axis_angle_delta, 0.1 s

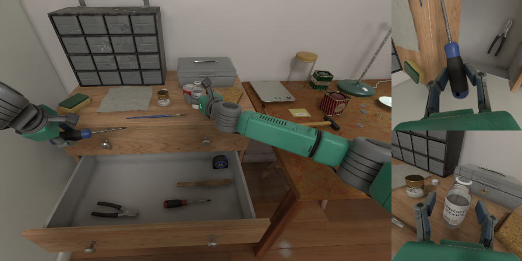R 757 -41 385, 92 37 -16, 38 -93 0, 80. L 551 353 371, 51 -2 -86, -83 -27 -49, 33. Base. Camera 129 -3 745, 75 -4 -66, -5 -100 0

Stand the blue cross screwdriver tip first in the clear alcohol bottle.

right position: 0.6 0.3 -0.2; rotation: -0.81 0.58 -0.05 0.1
left position: 1.4 -1.4 3.6; rotation: 0.48 -0.47 -0.74 8.8; gripper: 2.4
base: 0.0 0.0 0.0
